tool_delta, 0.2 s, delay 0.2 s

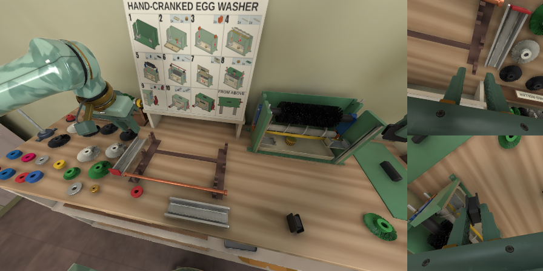R 479 218 241, -2 100 7, -55 4 -83, 18. L -229 283 316, 5 96 27, -98 0 18, 31. Base. Head 11 45. Camera 455, 0 71 71, 100 0 0

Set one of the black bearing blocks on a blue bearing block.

R493462490506496534482 L500500500 B500500500
